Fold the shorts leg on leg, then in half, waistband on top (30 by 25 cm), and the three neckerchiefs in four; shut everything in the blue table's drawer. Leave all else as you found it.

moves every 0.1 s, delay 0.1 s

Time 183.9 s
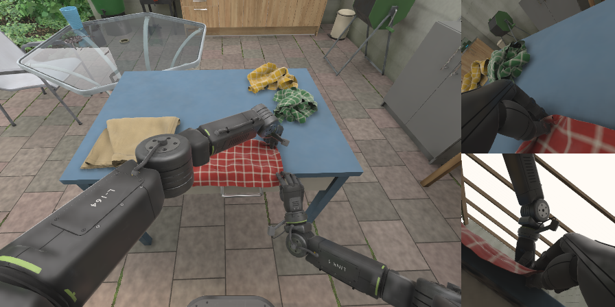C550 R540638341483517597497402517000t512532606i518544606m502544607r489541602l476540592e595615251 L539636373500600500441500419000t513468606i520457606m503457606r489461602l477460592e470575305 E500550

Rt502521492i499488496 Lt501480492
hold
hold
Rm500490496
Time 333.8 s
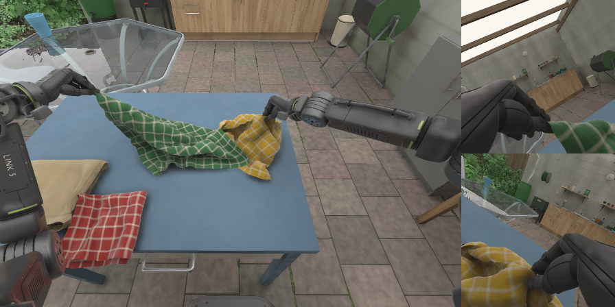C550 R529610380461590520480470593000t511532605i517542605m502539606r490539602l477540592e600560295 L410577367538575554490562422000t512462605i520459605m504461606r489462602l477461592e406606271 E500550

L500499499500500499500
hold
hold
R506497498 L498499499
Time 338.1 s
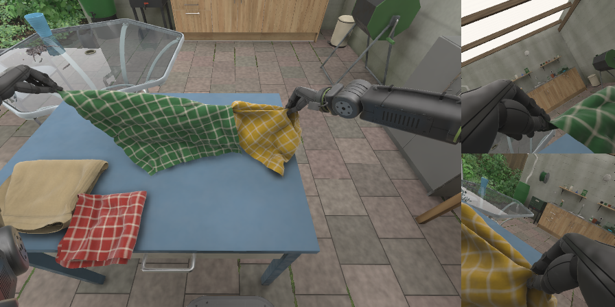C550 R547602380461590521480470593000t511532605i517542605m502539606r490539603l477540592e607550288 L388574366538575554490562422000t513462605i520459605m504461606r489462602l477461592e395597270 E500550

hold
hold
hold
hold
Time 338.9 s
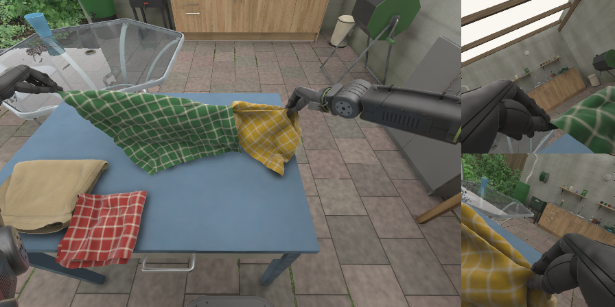C550 R547602380461590521480470593000t511532605i517542605m502539606r490539603l477540592e607550288 L388574366538575554490562422000t513462605i520459605m504461606r489462602l477461592e395597270 E500550

hold
hold
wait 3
R501500499 L497498498
R502500499 L495498498
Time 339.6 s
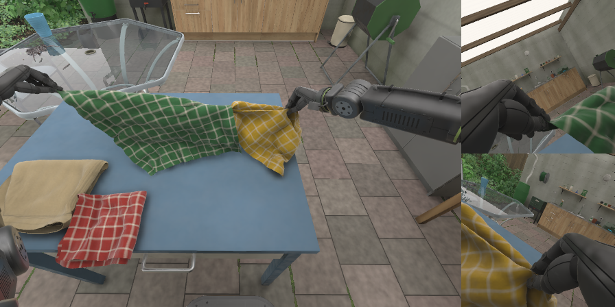C550 R547602380461590521480470593000t511532605i517542605m502539606r490539603l477540592e607550288 L388574366538575554490562422000t513462605i520459605m504461606r489462602l477461592e395597270 E500550

R503500499 L492498498
L491498498
R504500498 L491497498
R504500498 L491497498
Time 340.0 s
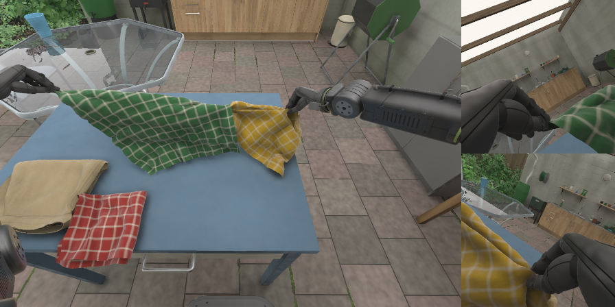C550 R547603380461590520480470593000t511532605i517542605m502540606r490539603l477540592e607550288 L386574366539575554490562422000t513462605i520459605m504461606r489462602l477461592e394596270 E500550

R505500498 L491497498
L490497498e493493498
R505500499 L490496497e491491496
L490496497e490491495
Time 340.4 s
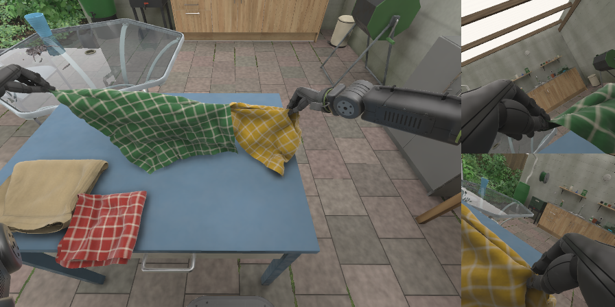C550 R548603380460590520480470593000t512532605i517543606m502540606r490539603l477540592e608550288 L382574366539575554490562422000t513462605i520458605m504461606r489462602l477461592e392594269 E500550

R505500499 L490496497
R505500499 L490497498
R505500499 L492497498
hold
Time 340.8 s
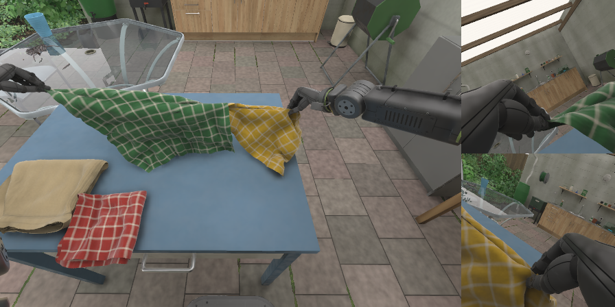C550 R549603380460589520480470593000t513531606i517543606m502540606r490539603l477540592e608550288 L380574366539575554490562422000t513462605i520458605m504461606r489462602l477461592e391592269 E500550

hold
hold
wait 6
R500501498500500499500 L506497498
R496502498500500498500 L515497498
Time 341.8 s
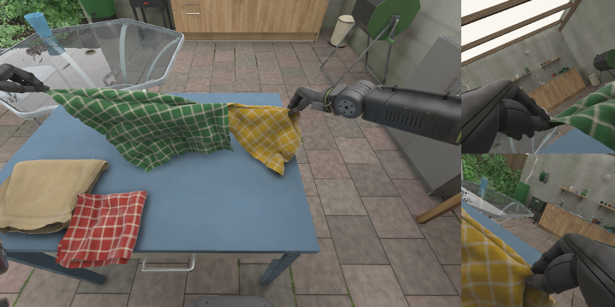C550 R548603380460589520480470593000t514531606i517543606m502540606r490539603l477540592e608550288 L380573366539575554490562422000t513462605i520458605m504461606r489462602l477461592e391592269 E500550

R491503498500500497500 L525496498
R488504498500500496500 L531496499
R485505498500500495500 L536497499
R483506498500500495500 L540497500
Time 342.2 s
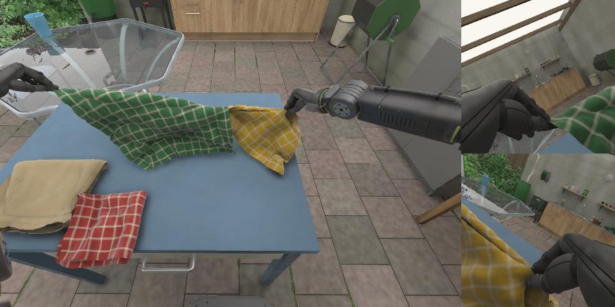C550 R545604380464591520478471593000t514531606i517543606m502539606r490539603l477540592e606551290 L389573366538575554490562422000t513462605i520458605m504461606r489462602l477461592e392595267 E500550

R482507498500500495500e489502510 L543497500
R481507498500500495500 L545496500
R482508498500500494500 L546496500501500500500
R483509498499500493500 L545496500502500502500e517513507
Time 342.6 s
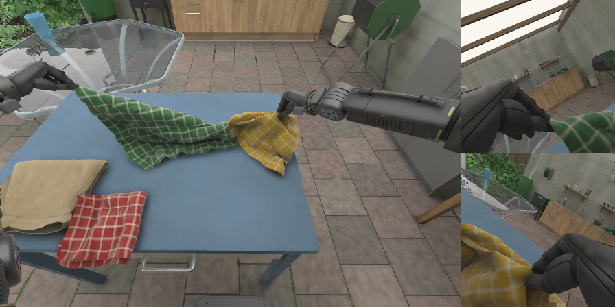C550 R539607380470593520476472593000t514531606i517543606m502539606r490539603l477540592e603552293 L403572366538575554490562422000t513462605i520458605m504461606r489462602l477461592e395599267 E500550

R484510498499500493500 L544496500503500503500e527518513
R484511498499500492500 L543495500504500505500e535520518
R485512498499500492500 L543495501505500506500e537519519
R485512498498500492500 L541494501506500506500e535516517
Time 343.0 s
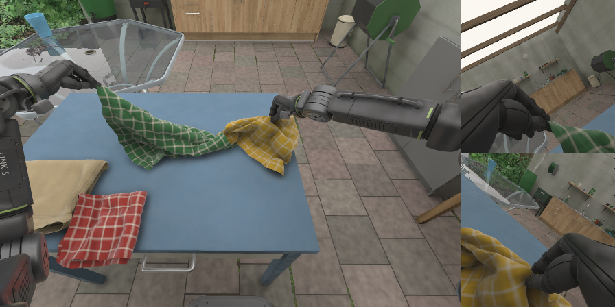C550 R534611380478596518474476594000t514531606i517543606m502539606r490539603l477540592e599553296 L417571366534574558487564424000t513462605i520458605m504461606r489462602l477461592e404605271 E500550

R486512498498500492500 L539494501506500506500e532513515
R487512498498500492500 L536493500505500506500e529510513
R488513498498500493500 L534494501505500506500e525508511
R490513499498500493500 L531494501505500506500e522506509
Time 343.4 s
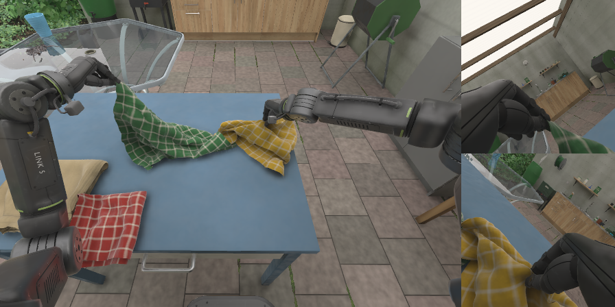C550 R530615379487598516472481594000t514531606i517543606m502539606r490539603l477540592e593554300 L429569367529573562483568428000t513462605i520458605m504461606r489462602l477461592e414609276 E500550

R492512499499500494500 L528494501505500505500e518504508
R493511499499500494500 L524494501504499505500e516503507
R495510498499500495500 L520495500503499504500
R496509498499500495500 L516495500503500504500
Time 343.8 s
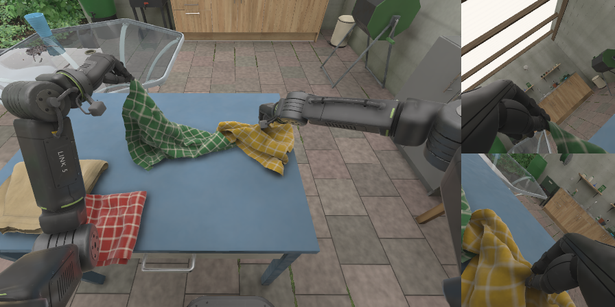C550 R527619379493599514471484594000t514531606i517543606m502539606r490539603l477540592e589555302 L438567368524571566479570432000t513462605i520458605m504461606r489462602l477461592e420611278 E500550

L511496499
hold
R499500499 L502499499
hold
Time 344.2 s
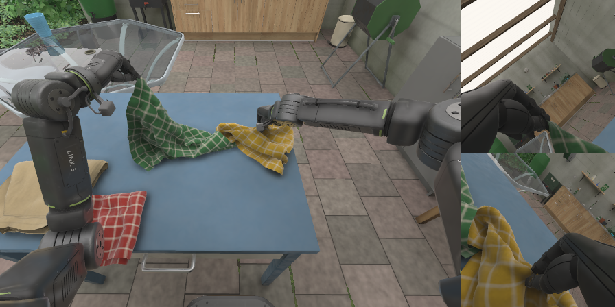C550 R527621379496599514470486594000t514531606i517543606m502539606r490539603l477540592e588555303 L440567368523571567478571433000t513462605i520458605m504461606r489462602l477461592e421611278 E500550

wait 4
L499500499
hold
hold
hold
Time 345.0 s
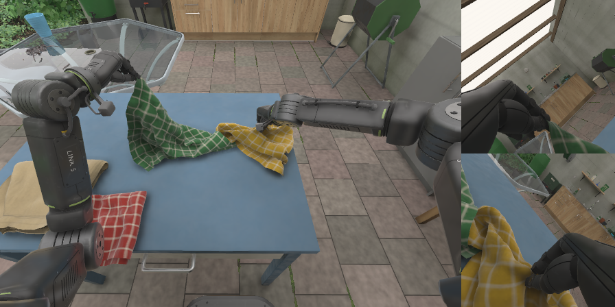C550 R527621379496599514470486594000t514531606i517543606m502539606r490539603l477540592e588555303 L440567368523571567478571433000t513462605i520458605m504461606r489462602l477461592e421611278 E500550

hold
Rt500517494i500491497m501497498r499502500l500502501
Rt500504497i501502500m501507500r499507500l498509501
Rt499490499i501515501m500519500r499520501l498518501
Rt499485499i500519500m501518500r500523501l501522499
Rt499484500i500517498m501513499r501515500l502515499
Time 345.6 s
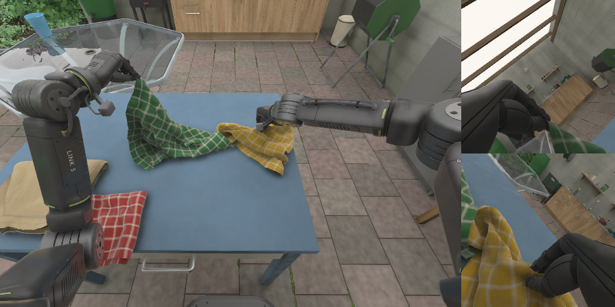C550 R527621379496599514470486594017t513524605i518554607m503555606r489556603l475557593e588555303 L440567368523571567478571433000t513462605i520458605m504461606r489462602l477461592e421611278 E500550

Rt500491500m501508500r501507499
Rt500497500i500503500m500505500l501503500
Rl500501500
hold
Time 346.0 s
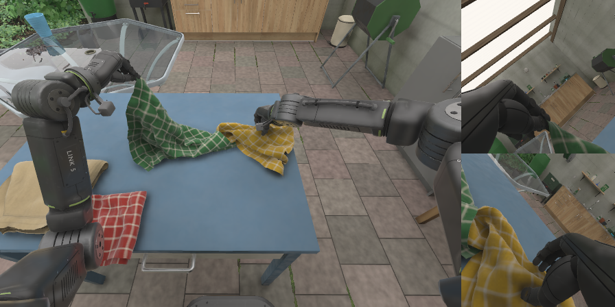C550 R527621379496599514470486594034t513516605i518563606m503563605r490563602l477564592e588555303 L440567368523571567478571433000t513462605i520458605m504461606r489462602l477461592e421611278 E500550

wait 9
R501495498501500500500t500495500i500505500m500505500r500505500l500505500 L501497506502499499500e512501506
R502490497502499501500 L501494513504499498500e523501512
R503486496503499501500 L503492520506499498500e531499516
R504483496504499502500 L504490523508498497500
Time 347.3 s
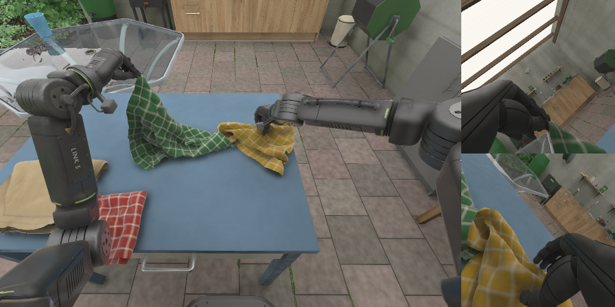C550 R527619379495599516470484594043t512512605i518567606m503567605r490568602l477569592e589554302 L440566372523568569479573435000t513462605i520458605m504461606r489462602l477461592e426611281 E500550

R505481494504500502500 L506488526509498497500
R506479493504500502500 L507487527510498496500
R506479492505499502500 L509486529511498496500
R507479491505499501500 L511485529512498495500
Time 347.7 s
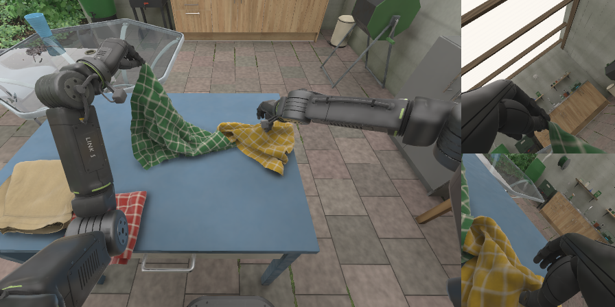C550 R529612377493598520470479593044t512511605i518567606m503568605r490568602l477569592e594553299 L443562382525559577484580443000t513462605i520459605m504461606r489462602l477461592e433609286 E500550

R508480490506499502500 L513485529512498495500
R509480489507499502500 L514484529513498495500
R509481487507499503500 L515483527513498495500
R510482485508499503500 L516482526514497494500
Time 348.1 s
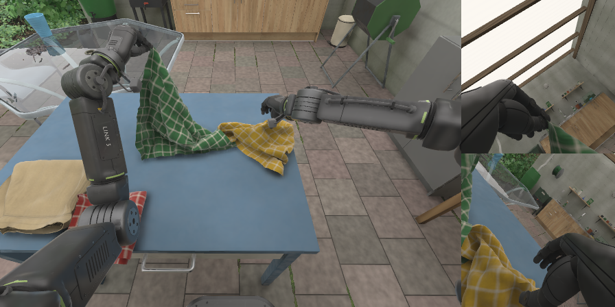C550 R531606374491596528469471591044t512511605i518567606m503568605r490568602l477569592e600552295 L447556392526547584490588454000t513462605i520459605m504461606r489462602l477461592e439606290 E500550

R511483483508499503500 L517482524514497494500
R512485482508499503500 L519483522514497494500
R512486481508499503500e520501482 L522483519515496495500
R511488481508499503500 L524483517515496495500
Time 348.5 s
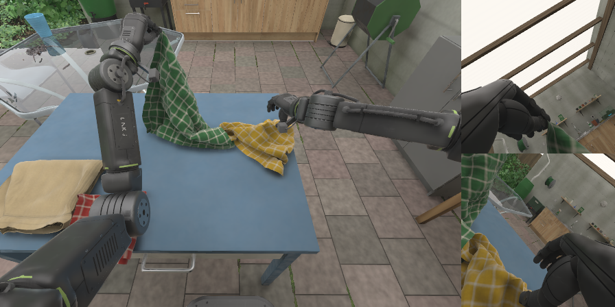C550 R535601369487592536470462587044t512511605i518567606m503568605r490568602l477569592e607553288 L453550400526531591497595469000t513462605i520459605m504461606r489462602l477461592e444602294 E500550

R509489482508499503500 L526483514515496495500
R508491482508498503500 L526483512514495495500
R507492483508498503500 L525485509514494495500
R507493483508498503500 L524485507513494495500
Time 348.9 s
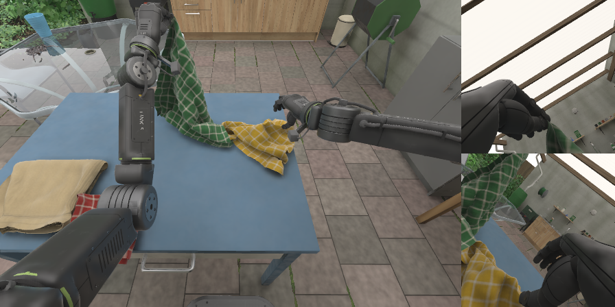C550 R538597364484588545470453583044t512511605i518567606m503568605r490568602l477569592e613555282 L462544405522514597504599485000t513462605i520459605m504461605r489462602l477461592e448599296 E500550

R506494485508498503500 L521487504512494496500
R505495485507498503500 L519488503511495496500
R504496487506499502500 L517490502510495497500
R503497489505499502500 L514491501508496497500
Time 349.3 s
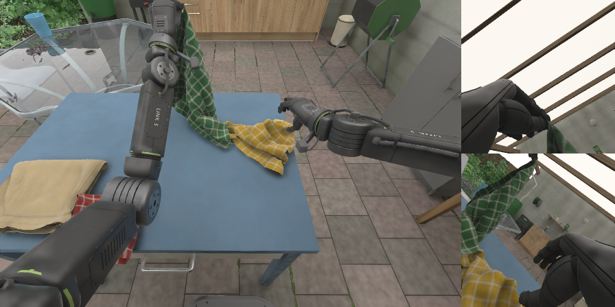C550 R540595359480583551470445578044t512511605i518567606m503568605r490568602l477569592e617558276 L469540407516500599509600498000t513462605i520459605m504461605r489462602l477461592e449596299 E500550

R501498492 L509493500506498498500
L504496499503499499500
hold
R499499499
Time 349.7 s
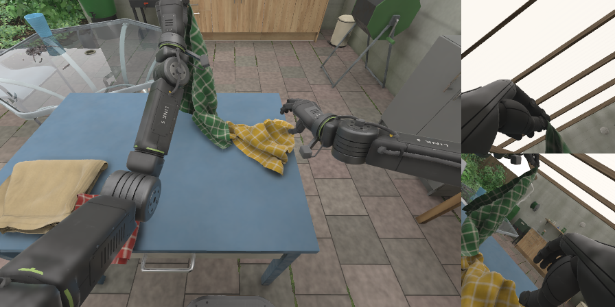C550 R540595358479582554470442576044t512511605i518567606m503568605r490568602l477569592e618559274 L471538408514495599510599503000t513462605i520459605m504461605r489462602l477461592e450594300 E500550

hold
hold
hold
hold
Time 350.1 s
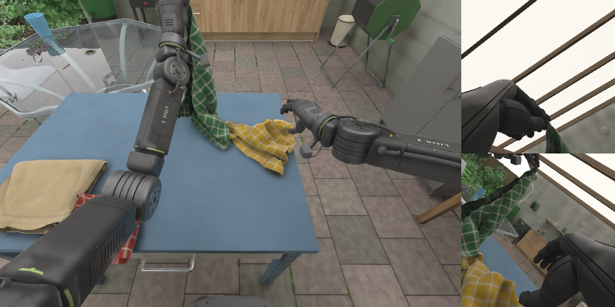C550 R540595358479582553470442576044t512511605i518567606m503568605r490568602l477569592e618558274 L471538408514495599510599503000t513462605i520459605m504461605r489462602l477461592e450594300 E500550

L498499498
hold
hold
hold
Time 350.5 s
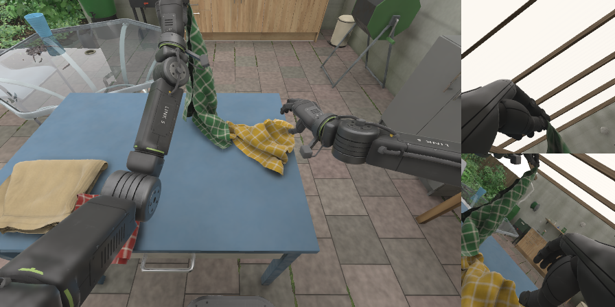C550 R540595358479582553470443576044t512511605i518567606m503568605r490568602l477569592e618558274 L471538408514495599510599503000t513462605i520459605m504461605r489462602l477461592e450594300 E500550

L499499498
hold
hold
hold
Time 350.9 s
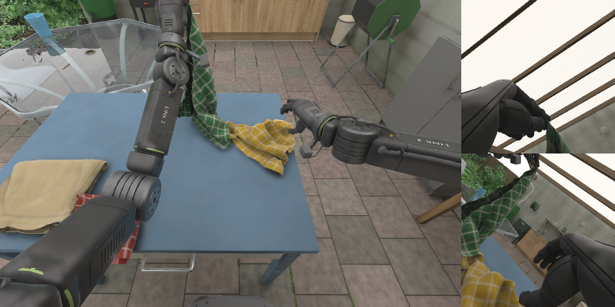C550 R540595358479582553470443576044t512511605i518567606m503568605r490568602l477569592e618558274 L471538407514495599510599503000t513462605i520459605m504461605r489462602l477461592e450595300 E500550

hold
hold
hold
hold
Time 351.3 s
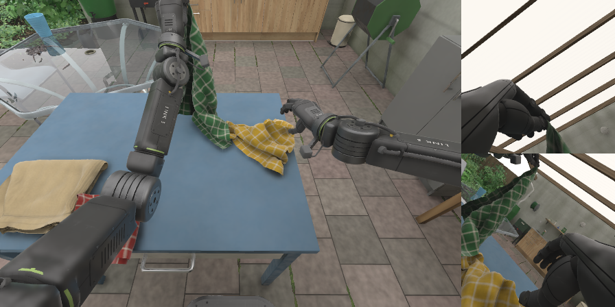C550 R540595358479582553470443576044t512511605i518567606m503568605r490568602l477569592e618558274 L471538407514495599510599503000t513462605i520459605m504461605r489462602l477461592e450595300 E500550

hold
Le494497501
Le488496502
Le481494504
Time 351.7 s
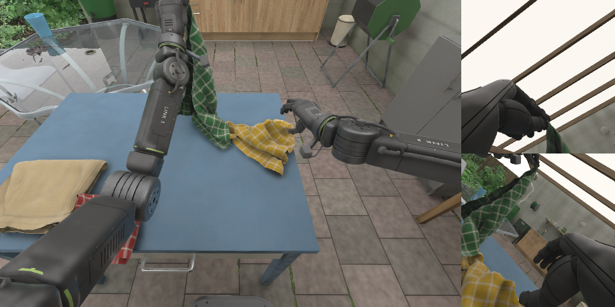C550 R540595358479582553470442576044t512511605i518567606m503568605r490568602l477569592e618559274 L471538407514495599510599503000t513462605i520459605m504461605r489462602l477461592e448594300 E500550

L499499498e475491505
Le471488505
Le468484506
Le467481507
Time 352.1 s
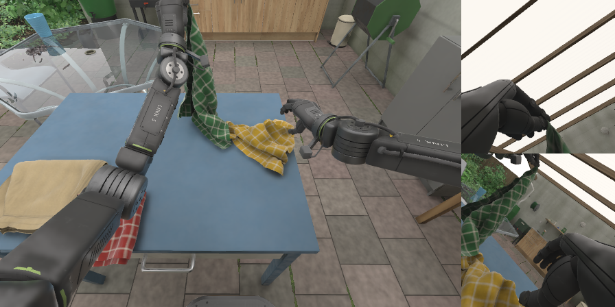C550 R540595358479582553470442576044t512511605i518567606m503568605r490568602l477569592e618559274 L471538407514495599510599504000t513462605i520459605m504461605r489462602l477461592e440592301 E500550

L496499501498499499500e477483506
L494498504495497498500e490488505
L494497507491495497500e502491505
L497497508489494497500e509493505
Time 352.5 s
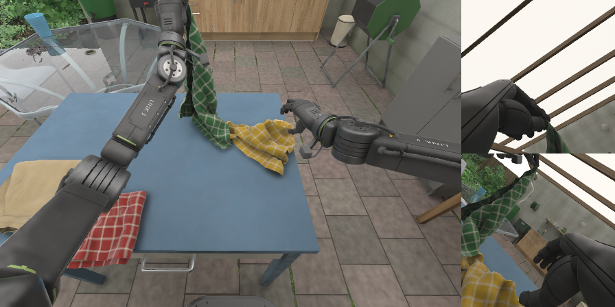C550 R540595358479582553470443576044t512511605i518567606m503568605r490568602l477569592e618559274 L470538409511499599512599499000t513462605i520459605m504462605r489462602l477461592e435587303 E500550

L502499509487495498500e511492506
L506503510485498500500
L511508511484500502500
L514511510483502503500
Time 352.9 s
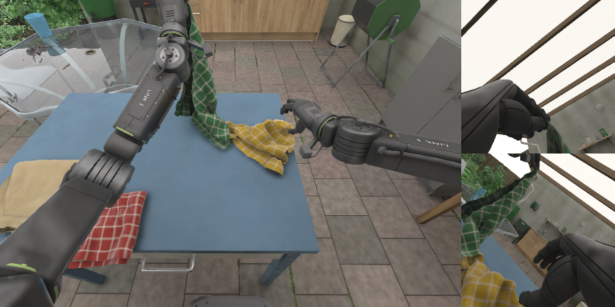C550 R540595358479582553470443576044t512511605i518567606m503568605r490568602l477569592e618559274 L471539413507515599513598484000t513462605i520459605m504461605r489462602l477461592e437584305 E500550

L516513507483504504500
L516515505482505505500
L517516504483506505500
L517517503483506506500
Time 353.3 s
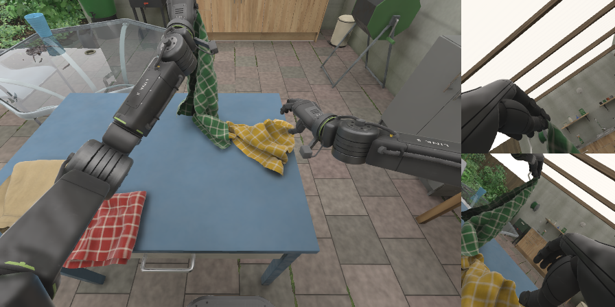C550 R540595358479582553470442576044t512511605i518567606m503568605r490568602l477569592e618559274 L477545415510534593507593465000t513462605i520459605m504461606r489462602l477461592e436579306 E500550

L516518501484507506500
L515517499484508506500
L515517497485508506500
L513516495486508506500
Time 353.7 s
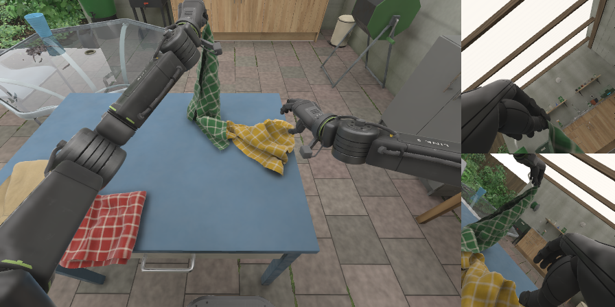C550 R540595358479582553470443576044t512511605i518567606m503568605r490568602l477569592e618559274 L483552416514551585497586448000t513462605i520458605m504461606r489462602l477461592e434574308 E500550

L512515494488508505500
L511514494489507505500
L510512494490506504500
L508510494492505504500
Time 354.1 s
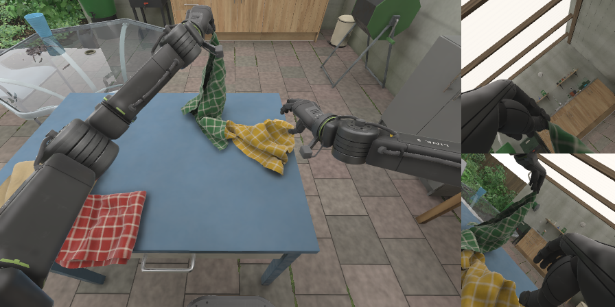C550 R540595358479582553470443576044t512511605i518567606m503568605r490568602l477569592e618559274 L487557414517563576487578438000t513462605i520459605m504461606r489462602l477461592e432570309 E500550

L505507495494504502500
hold
hold
L500499499
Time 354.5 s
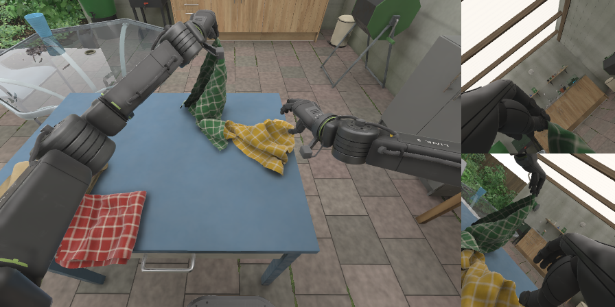C550 R540595358479582553470443576044t512511605i518567606m503568605r490568602l477569592e618559274 L489559413519567572484574435000t513462605i520459605m504461606r489462602l477461592e432568309 E500550

hold
hold
hold
L499499498
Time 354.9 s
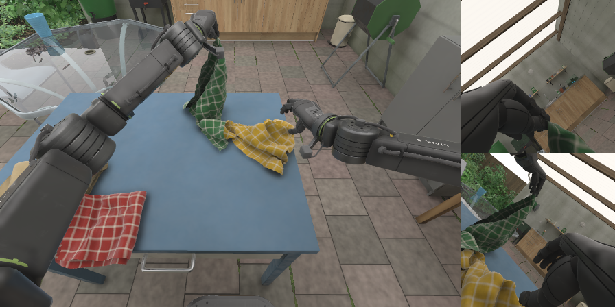C550 R540595358479582553470443576044t512511605i518567606m503568605r490568602l477569592e618559274 L489559413519567572484574435000t513462605i520459605m504461606r489462602l477461592e432568309 E500550

hold
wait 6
E496500
E480500
E453500
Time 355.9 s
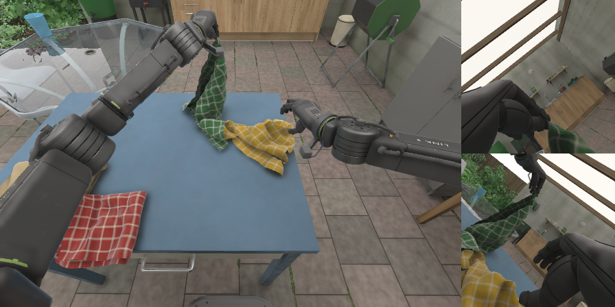C550 R539595358478582553469443576044t512511605i518567606m503568605r490568602l477569592e618559275 L487559413518567572484574435000t513462605i520459605m504461606r489462602l477461592e431568308 E500550

E421500
E390500
E365500
E347500
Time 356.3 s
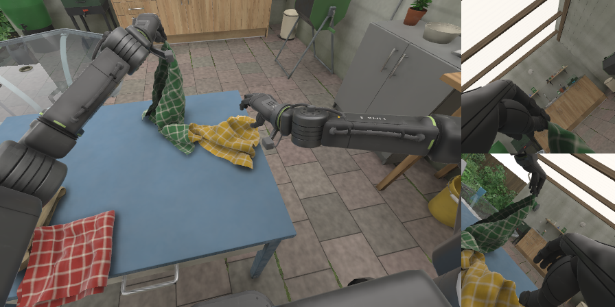C550 R495595364462582543446443562044t512511605i518567606m503568605r490568602l477569592e597559311 L428559399494567574506574433000t513462605i520459605m504461606r489462602l477461592e409568282 E480550

E338500
E338500
E348500
E367500
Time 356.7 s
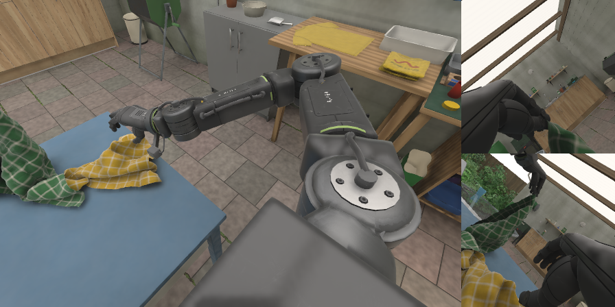C550 R413595332443582510419443515044t512511605i518567606m503568605r490568602l477569592e525559354 L339559317449567554547574452000t513462605i520459605m504461606r489462602l477461592e397568214 E442550

E393500
E425500
hold
hold
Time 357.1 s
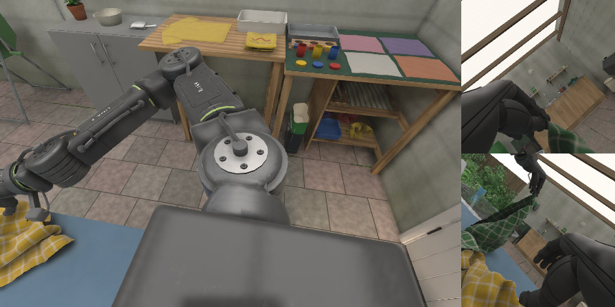C550 R378595285445582485421443479044t512511605i518567606m503568605r490568602l477569592e470559353 L318559240431567526563574477000t513462605i520459605m504461606r489462602l477461592e415568172 E416550

hold
hold
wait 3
E504500
E520500
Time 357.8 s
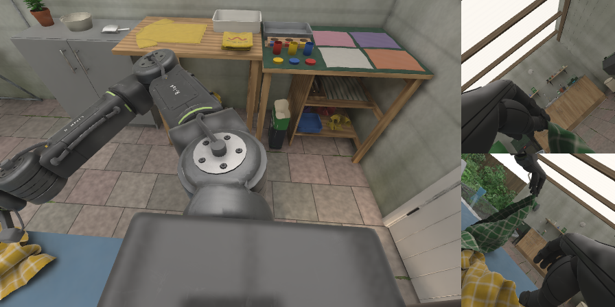C550 R376595280445582483422443475044t512511605i518567606m503568605r490568602l477569592e465559352 L317559233430567524564574479000t513462605i520459605m504461606r489462602l477461592e417568168 E414550

E547500
E579500
E610500
E635500
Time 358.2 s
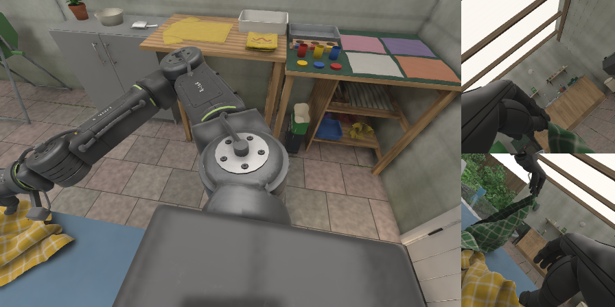C550 R389595305443582494419443492044t512511605i518567606m503568605r490568602l477569592e491559356 L322559270436567538558574466000t513462605i520459605m504461606r489462602l477461592e406568187 E426550

E653500
E662500
E661500
E652500
